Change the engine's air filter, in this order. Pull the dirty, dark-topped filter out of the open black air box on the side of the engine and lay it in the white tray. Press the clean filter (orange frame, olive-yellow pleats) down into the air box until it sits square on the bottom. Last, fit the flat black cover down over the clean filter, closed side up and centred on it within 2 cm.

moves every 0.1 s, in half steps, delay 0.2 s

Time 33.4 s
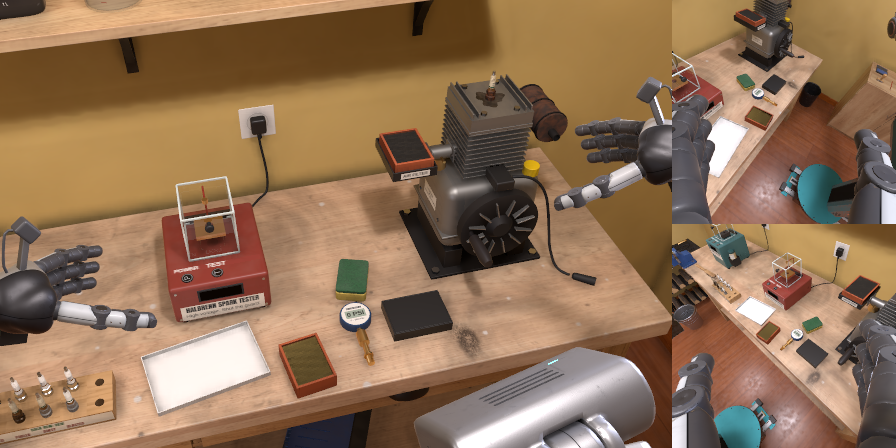C542 R578646434425556537546503589126t500425645i523574647m500574647r477574647e668682407 L427661393570548553566484427126t500576645i523426647m500426647r477426647e386704319

hold
B502500505
B507500518
B514500535
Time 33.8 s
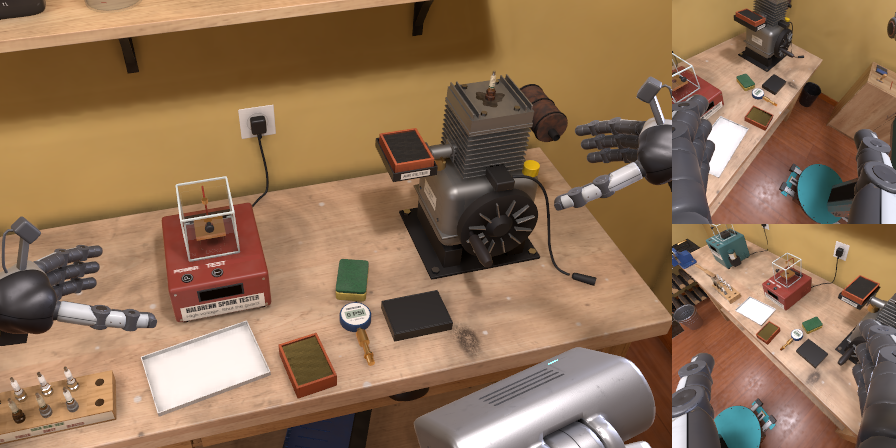C542 R578646434425556536546503589126t500425645i523574647m500574647r477574647e668682408 L426661393569548553567485427126t500576645i523426647m500426647r477426647e386704318

B520499549
B524498559
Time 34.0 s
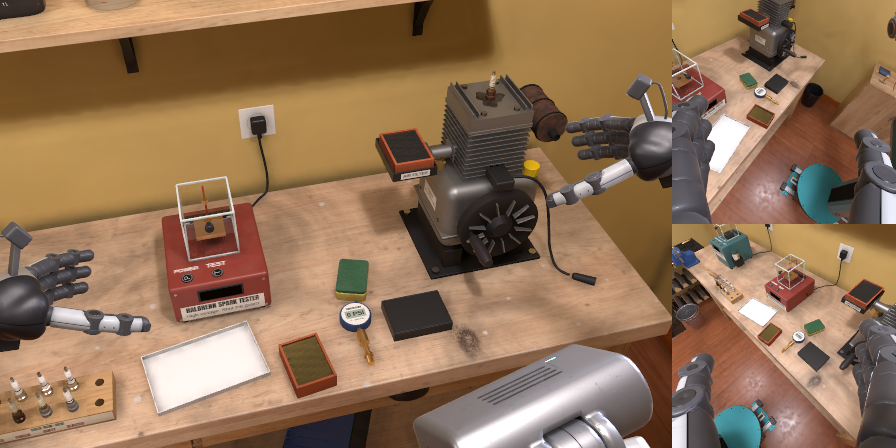C542 R571646438423555533541503591126t500425645i523574647m500574647r477574647e662682417 L422660389567548557570485431126t500576645i523426647m500426647r477426647e385704313

B525498564
B524497563
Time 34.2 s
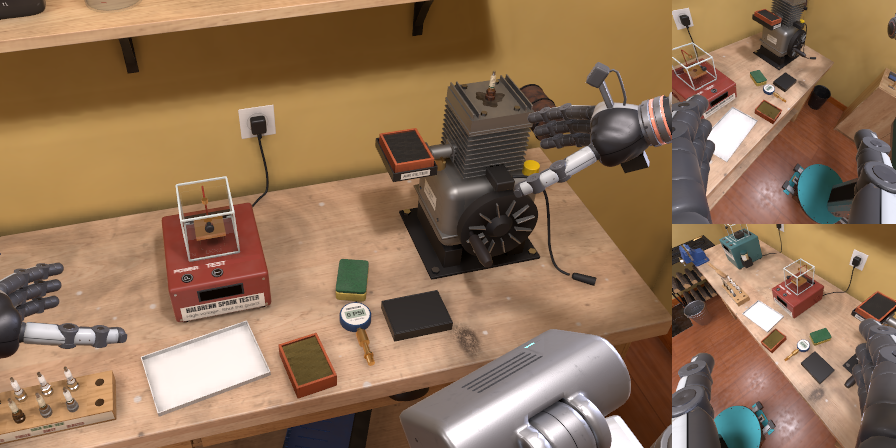C542 R557646445421556525533503594126t500425645i523574647m500574647r477574647e650682432 L413661383561548563576484437126t500576645i523426647m500426647r477426647e384704303

B521496557
B517496546
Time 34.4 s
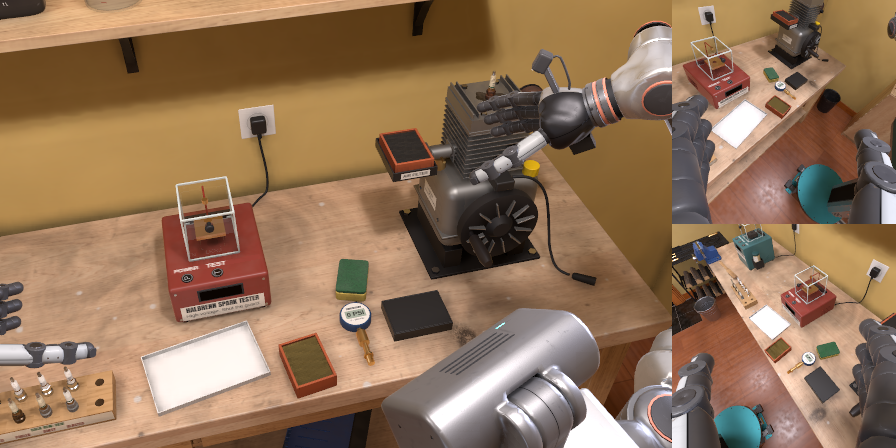C542 R542646452419556517523503597126t500425645i523574647m500574647r477574647e636682448 L405661376555548569582484445126t500576645i523426647m500426647r477426647e385704293

B511496531
B505498514
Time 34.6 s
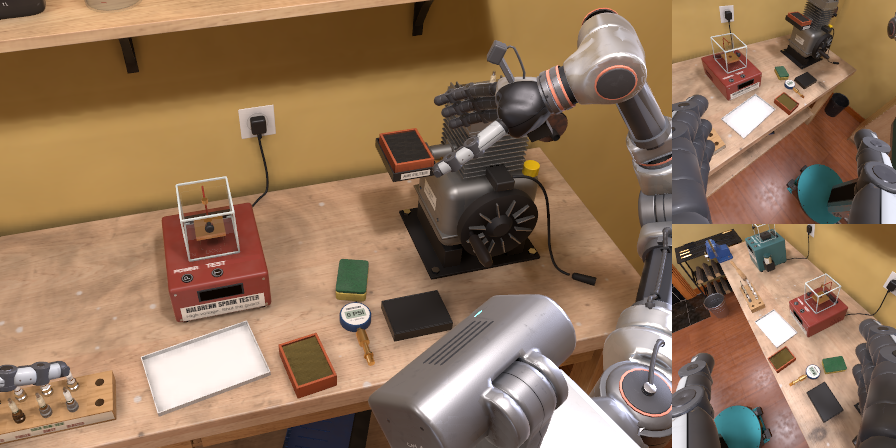C542 R531646455418556511515503599126t500425645i523574647m500574647r477574647e625682458 L400661369549548573586484452126t500576645i523426647m500426647r477426647e386704285

hold
hold
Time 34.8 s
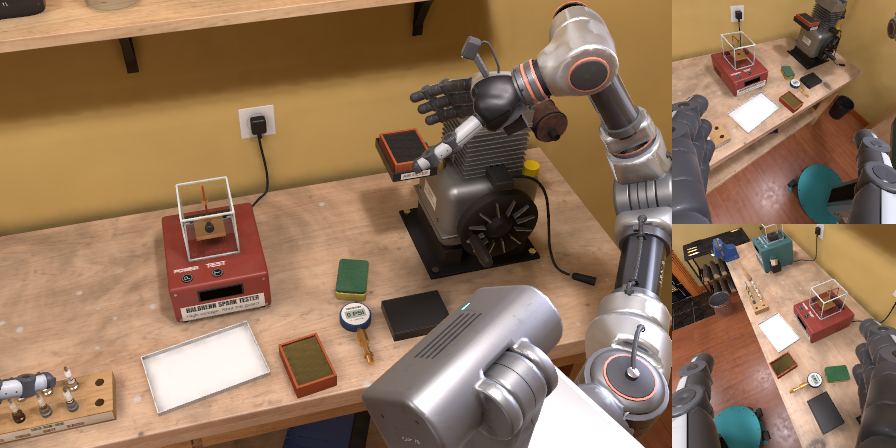C542 R527646457418556509513503599126t500425645i523574647m500574647r477574647e621682462 L399661367547548574587484454126t500576645i523426647m500426647r477426647e387704282

hold
hold
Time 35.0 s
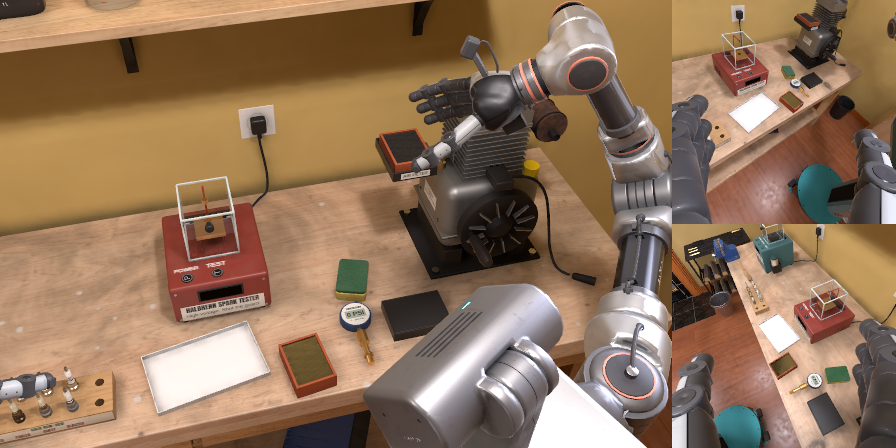C542 R528646456417556509513503599126t500425645i523574647m500574647r477574647e622682462 L400661366548548574587485454126t500576645i523426647m500426647r477426647e387704282

hold
hold
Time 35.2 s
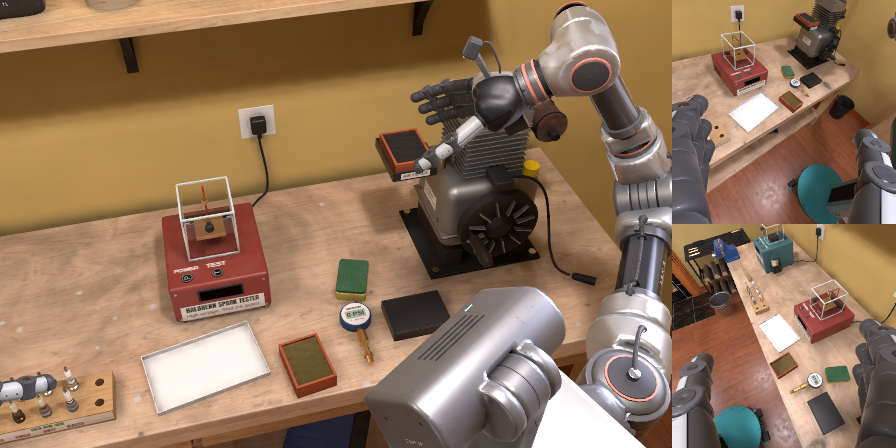C542 R528646456417556509513503599126t500425645i523574647m500574647r477574647e622682462 L400661366548548574587485454126t500576645i523426647m500426647r477426647e387704282

hold
hold
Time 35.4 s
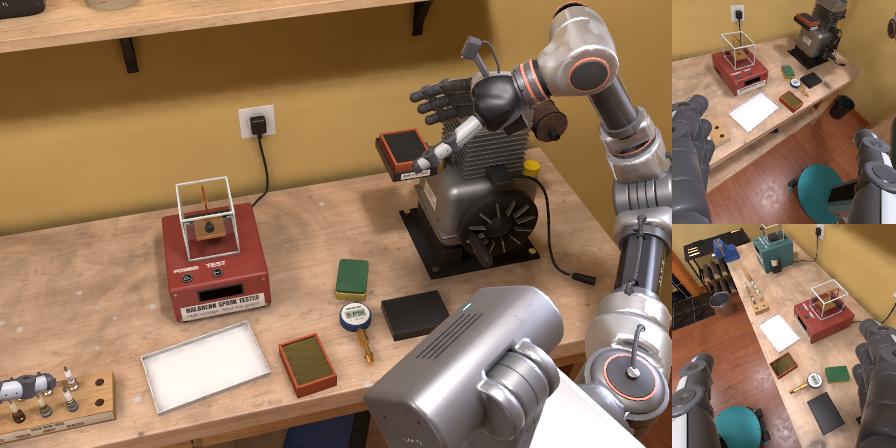C542 R528646456417556509513503599126t500425645i523574647m500574647r477574647e622682462 L399661367548548574587484454126t500576645i523426647m500426647r477426647e387704282

R499510511496506495500t500504500i500496500m500496500r500496500
R498522528492512488500t500510500i500490500m500490500r500490500
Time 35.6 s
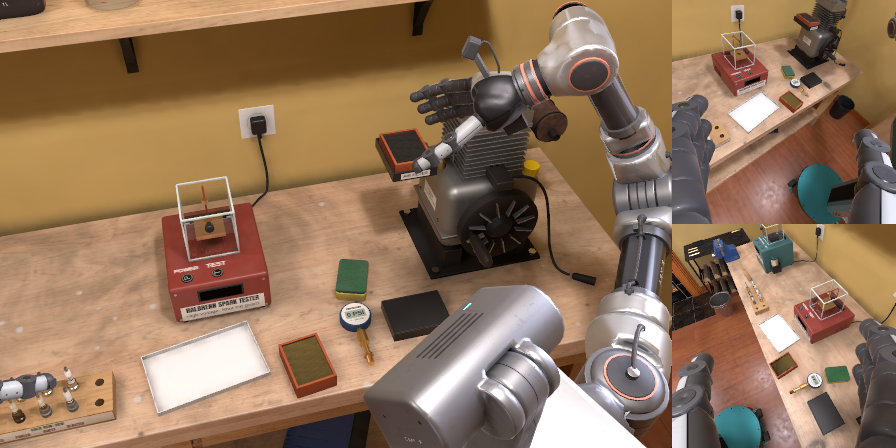C542 R528646456417556509513503599126t500425645i523574647m500574647r477574647e622682462 L400661366548548574587484454126t500576645i523426647m500426647r477426647e387704282

R500536546490520480500t500511500i500489500m500489500r500489500
R498548561486526475500t500510499i500489499m500489499r500489499
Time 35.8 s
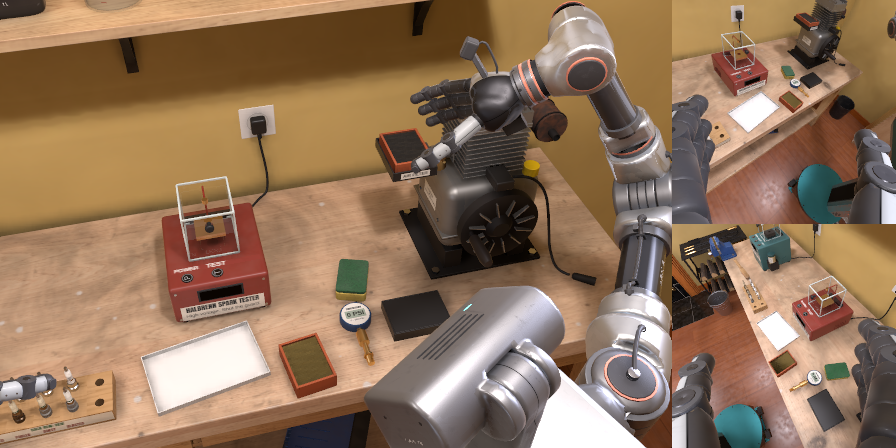C542 R528649460422561512520506598118t500431646i523567647m500567647r477567647e621682462 L400661366548548574587484454126t500576645i523426647m500426647r477426647e387704282

R499554570485530471500t500507499i500496499m500496499r500496499
R499558576484534469500t500503500i500496500m500496500r500496500
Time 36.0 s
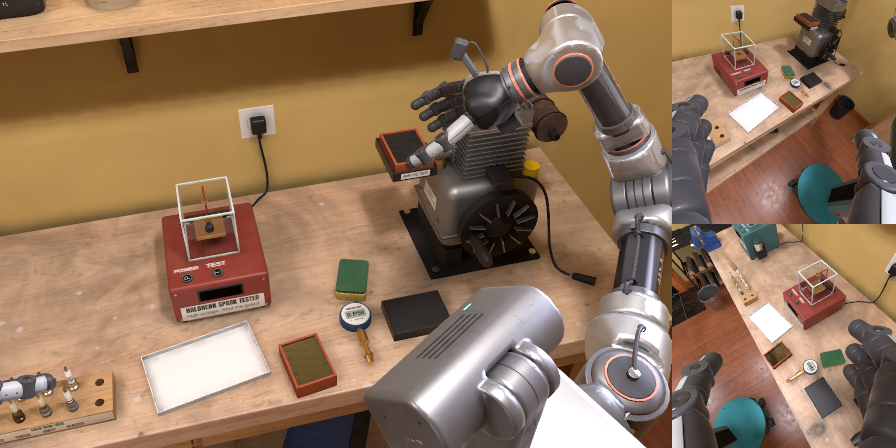C542 R528654466428567515528509596108t500436645i523562647m500562647r477562647e620681462 L400661366547548574587484454126t500576645i523426647m500426647r477426647e387704282

R499558578488538470500t500503502i500497501m500497501r500497501
R499558578491538471500t500497500i500499500m500499500r500499500
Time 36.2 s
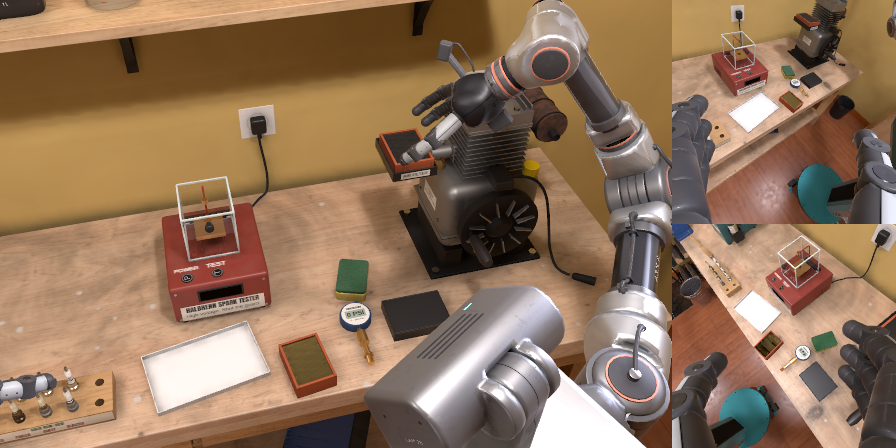C542 R528661474438576518541511591103t500438645i523560646m500560646r477560646e617680463 L400661366547548574587484454126t500576645i523426647m500426647r477426647e387704282

R497556578493538471500t500502499e480476502
R498554580497540471500t500509500i500495500m500495500r500495500e479468500
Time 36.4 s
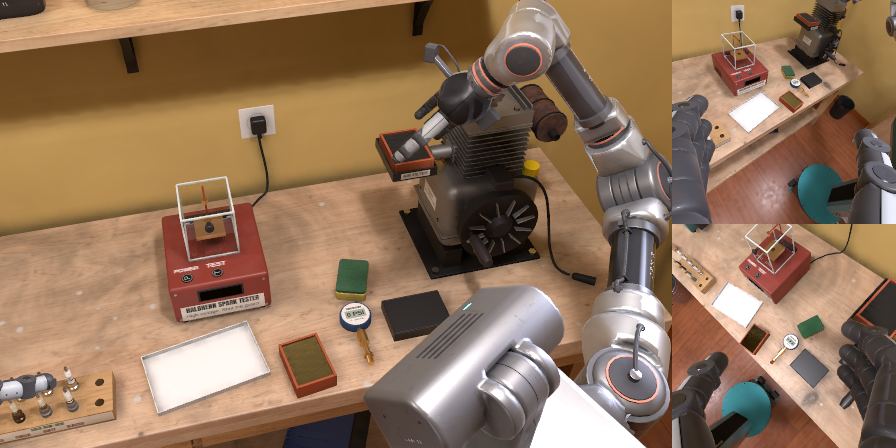C542 R529667483450583523554510583102t500438646i523558647m500558647r477558647e615679464 L399661367547548574587484454126t500576645i523426647m500426647r477426647e387704282

R501552582499542475500t500502499i500500499m500500499r500500499e477470501
R501552582497542478500i500501500m500501500r500501500e470478503
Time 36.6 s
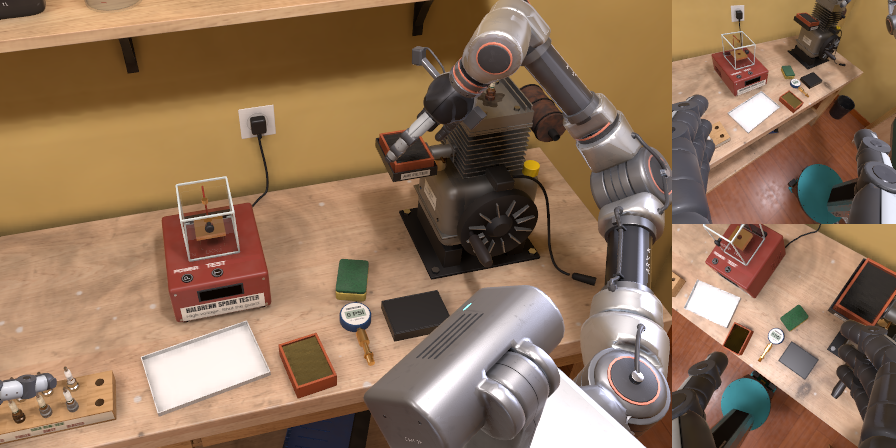C542 R529674492463589528567505574100t500440645i523557647m500557647r477557647e612676464 L400661367547548574587484454126t500576645i523426647m500426647r477426647e387704282

R503552583495544483500t500498499
R506552584492544488500
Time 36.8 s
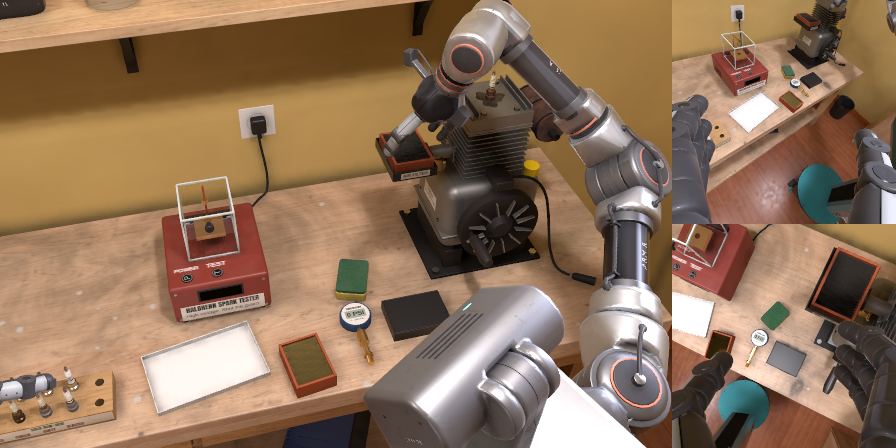C542 R529679501476592531578500563097t500441645i523557646m500557646r477557646e609673464 L400661366547548574587485454126t500576645i523426647m500426647r477426647e387704282

R507550582491544492500
R506546573491542499500
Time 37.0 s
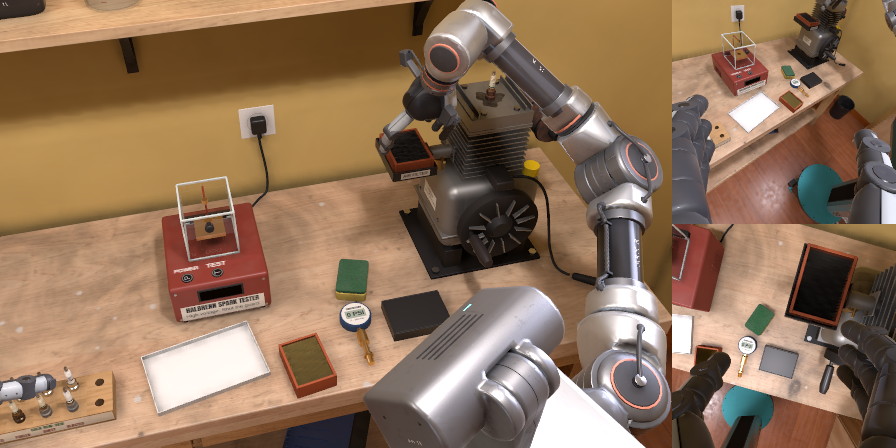C542 R530685510485594530587498549100t500440645i523558647m500558647r477558647e604673466 L399661366547548574587484454126t500576645i523426647m500426647r477426647e387704282

R505534557492532502500
R506522538496522501500
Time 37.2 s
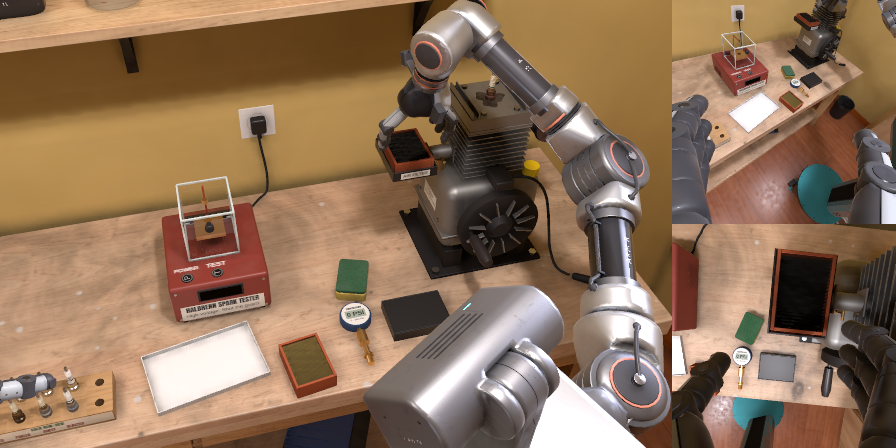C542 R531692520492596527595499531100t500441645i523558647m500558647r477558647e600674466 L399661367547548574587484454126t500576645i523426647m500426647r477426647e387704282

R503512518500512500500
hold
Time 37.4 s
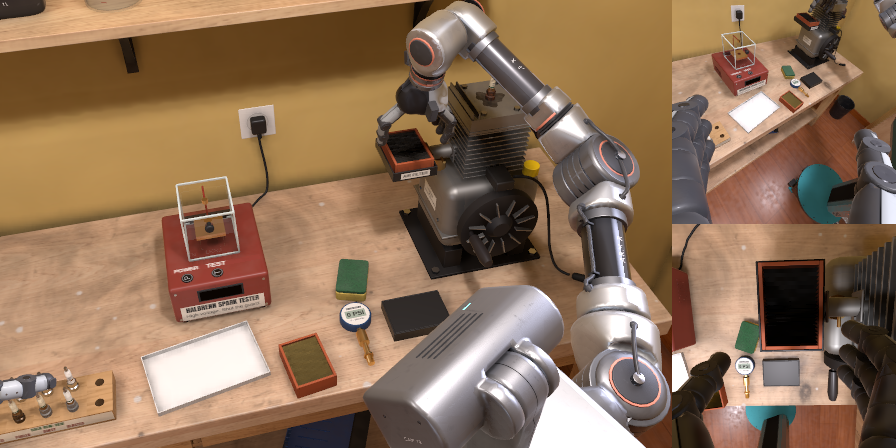C542 R532693523493596526597500526100t500441645i523558647m500558647r477558647e598674467 L399661367547548574587484454126t500576645i523426647m500426647r477426647e387704282

hold
hold
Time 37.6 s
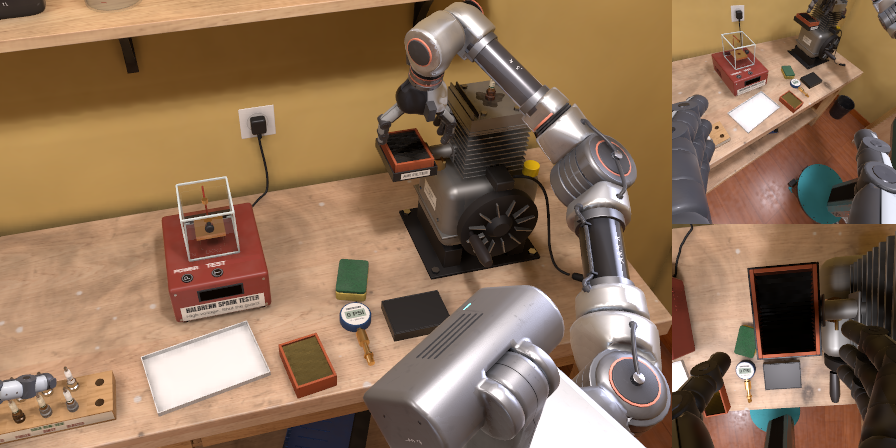C542 R532694524494596527597500524100t500441645i523558647m500558647r477558647e598674467 L399661367548548574587484454126t500576645i523426647m500426647r477426647e387704282

R499504504496500499500t500503500i500497500m500497500r500497500
R499510509489500497500t500505500i500498500m500498500r500498500
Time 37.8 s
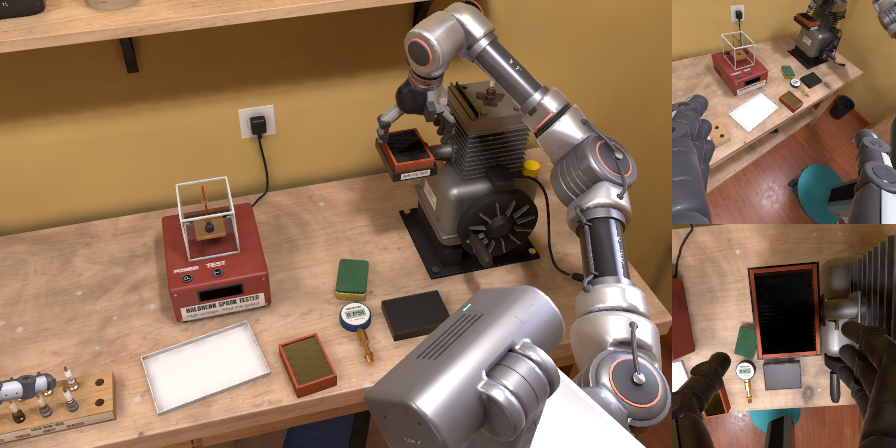C542 R532694524493596527597500524100t500441645i523558647m500558647r477558647e598674467 L399661366548548574587484454126t500576645i523426647m500426647r477426647e387704282

R498516513484500497500t500511501i500495501m500495501r500495501
R500520519479500494500t500501500i500499500m500499500r500499500
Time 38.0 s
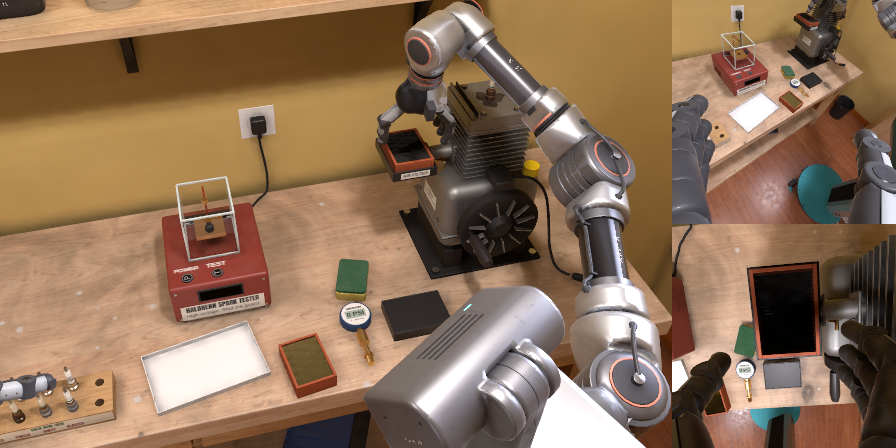C542 R532695525494597523597500524096t500443645i523557647m500557647r477557647e595674467 L400661366547548574587484454126t500576645i523426647m500426647r477426647e387704282

R500524521475500493500t500506501i500496500m500496500r500496500
R500526519475500493500t500496500i500500499m500500499r500500499
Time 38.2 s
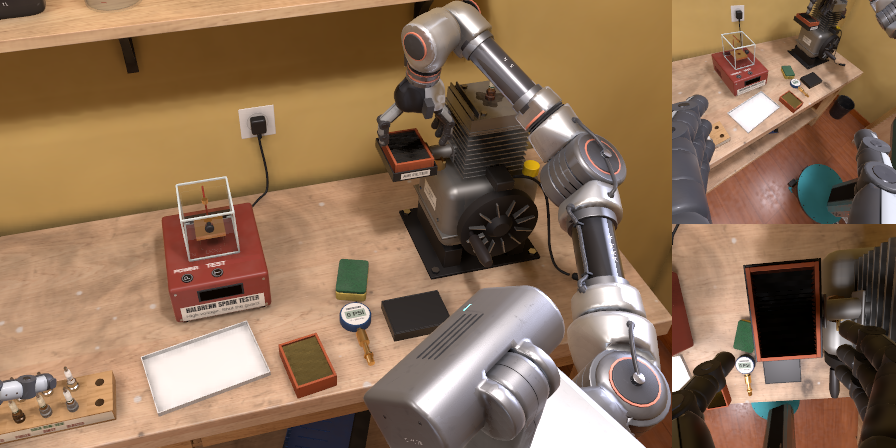C542 R532697526496599515597500524090t500447645i523555647m500555647r477555647e591674467 L400661366547548574587484454126t500576645i523426647m500426647r477426647e387704282

R498532513482500495500t500502500i500498500m500498500r500498500
R499534509491500497500t500496500i500501500m500501500r500501500
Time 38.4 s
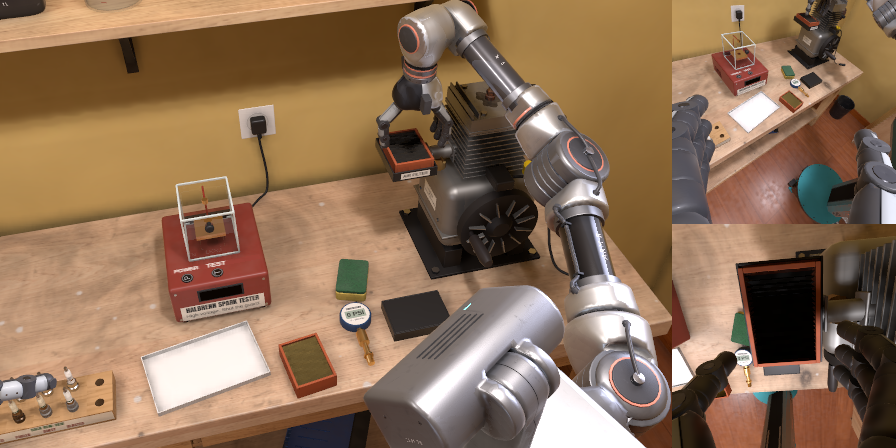C542 R532700528498600504597500524088t500447645i523554647m500554647r477554647e583673467 L399661367547548574587484454126t500576645i523426647m500426647r477426647e387704282

R501532504
R503526501
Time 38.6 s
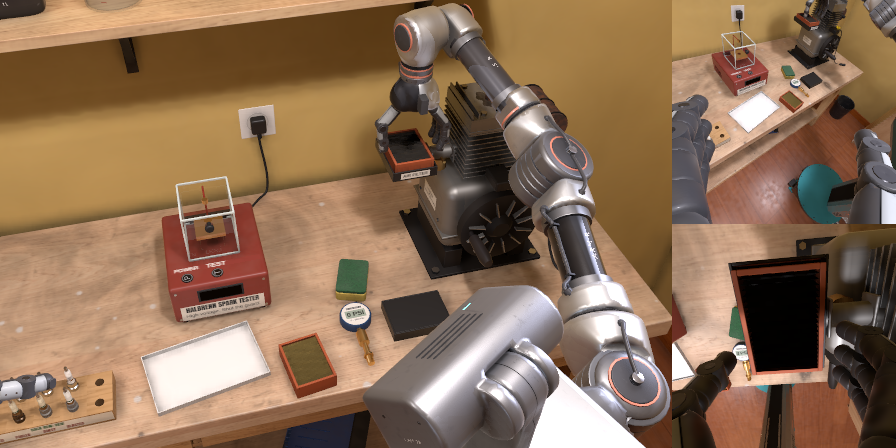C542 R532704529500600500597500524089t500447645i523554647m500554647r477554647e580674467 L399661367548548574587484454126t500576645i523426647m500426647r477426647e387704282

R502516499500500500500
hold
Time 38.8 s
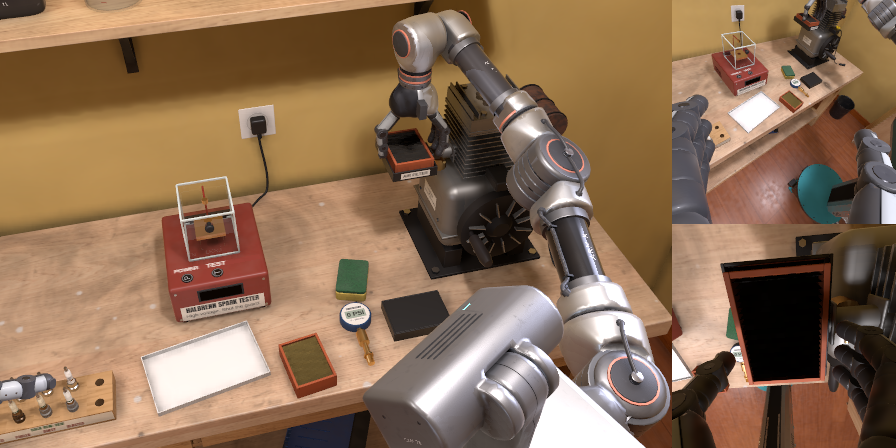C542 R532707529500600500597500524092t500444645i523554647m500554647r477554647e581676468 L400661366548548574587484454126t500576645i523426647m500426647r477426647e387704282

hold
hold
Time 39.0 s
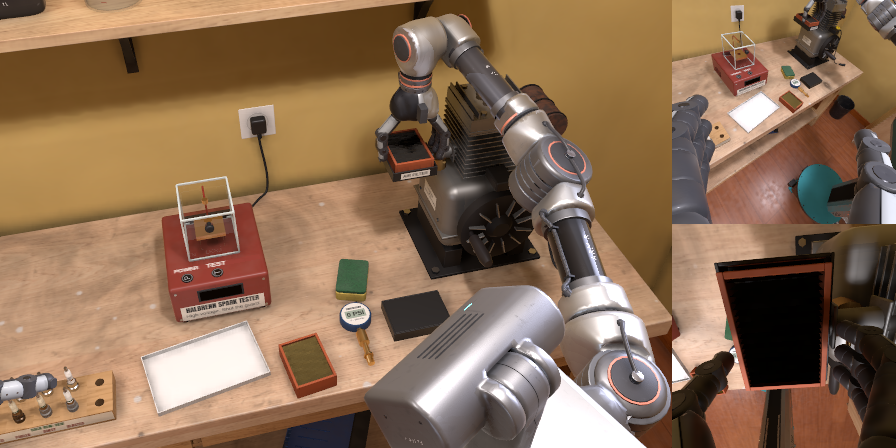C542 R532708529500600500597500524093t500444645i523554647m500554647r477554647e581676468 L400661367548548574587484454126t500576645i523426647m500426647r477426647e387704282

Rt500504500i500497500m500497500r500497500
Rt500509500i500492500m500492500r500492500
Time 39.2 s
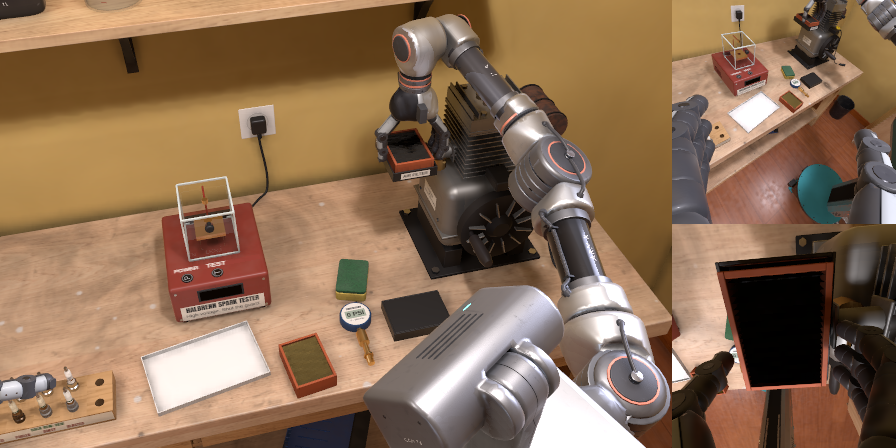C542 R532708529500600500597500524093t500444645i523554647m500554647r477554647e581676468 L399661366548548574587484454126t500576645i523426647m500426647r477426647e387704282

Rt500512500i500488500m500488500r500488500
Ri500489500m500489500r500489500
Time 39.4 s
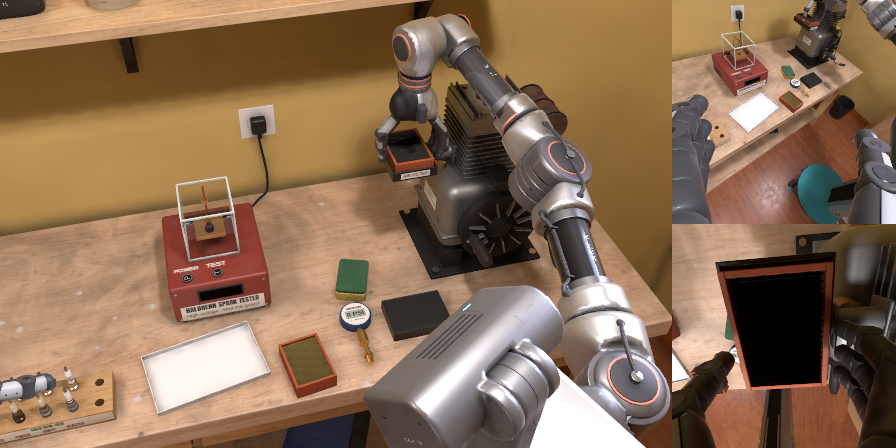C542 R532708529500600500597500524087t500447645i523552647m500552647r477552647e581676468 L400661366548548574587484454126t500576645i523426647m500426647r477426647e387704282

Rt500507500i500495500m500495500r500495500
Rt500498500i500499500m500499500r500499500
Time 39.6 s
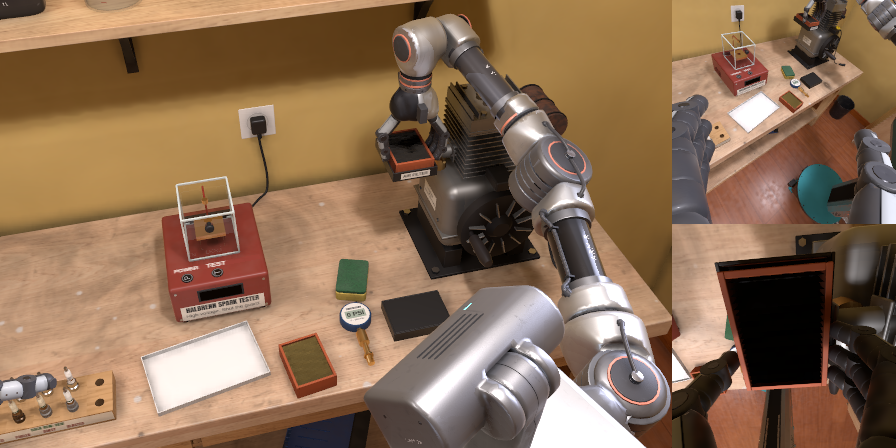C542 R532708529500600500597500524077t500451645i523545647m500545647r477546647e581676468 L399661367548548574587484454126t500576645i523426647m500426647r477426647e387704282

Rt500505500i500497500m500497500r500497500
Rt500512500i500494500m500494500r500494500
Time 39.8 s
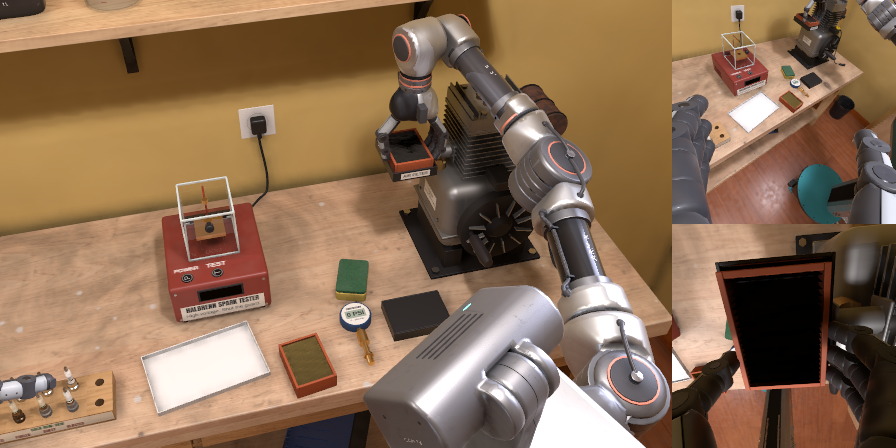C542 R532708529500600500597500524077t500450646i523545647m500545647r477545647e581676468 L399661366548548574587484454126t500576645i523426647m500426647r477426647e387704282

Rt500514499
Rt500517498i500490499m500490499r500490499
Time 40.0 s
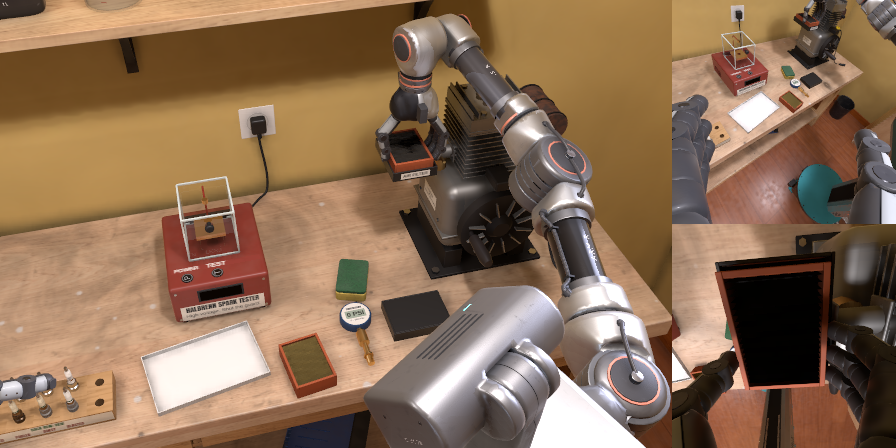C542 R532708529500600500597500524076t500451645i523545647m500545647r477545647e581676468 L400661366548548574587484454126t500576645i523426647m500426647r477426647e387704282

hold
Rm500489499r500489499
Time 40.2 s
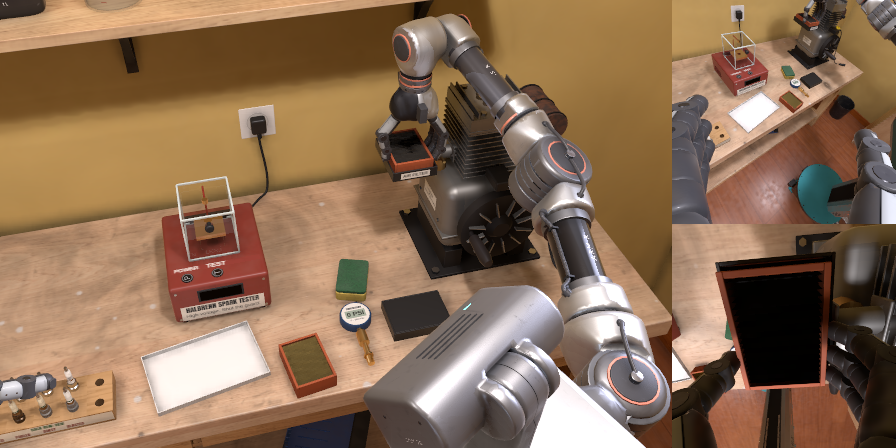C542 R532708529500600500597500524075t500452645i523544647m500545647r477545647e581676468 L399661366548548574587484454126t500576645i523426647m500426647r477426647e387704282

Rt500516499m500490500r500490500
R498496501
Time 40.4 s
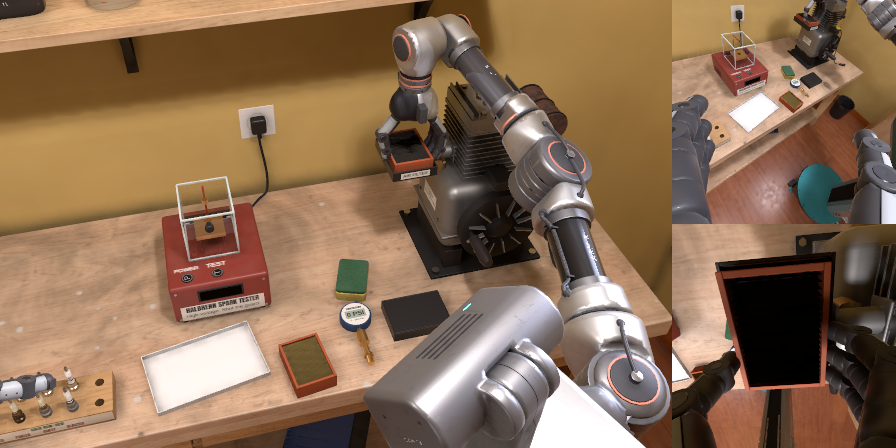C542 R532708529500600500597500524075t500451645i523544646m500544646r477544646e581676468 L399661367548548574587484454126t500576645i523426647m500426647r477426647e387704282

R498482501
R497466499
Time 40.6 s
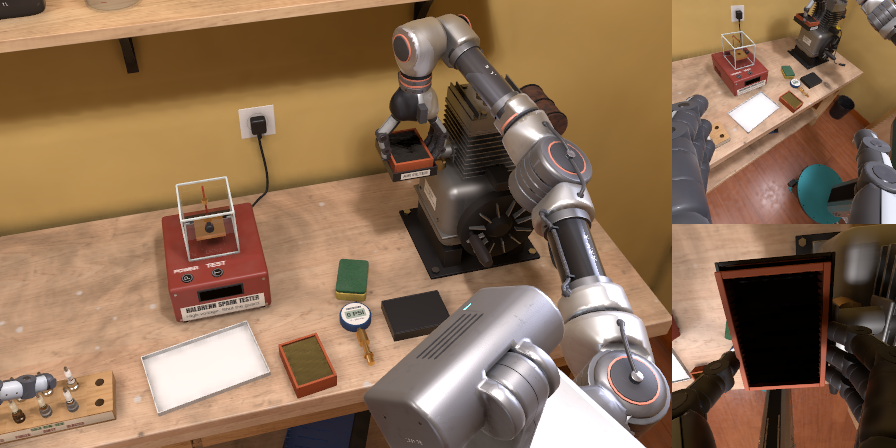C542 R532707529500600500597500524075t500451645i523544646m500544647r477544647e581676468 L400661367548548574587484454126t500576645i523426647m500426647r477426647e387704282

R493444492503500501500
R482432483505500503500
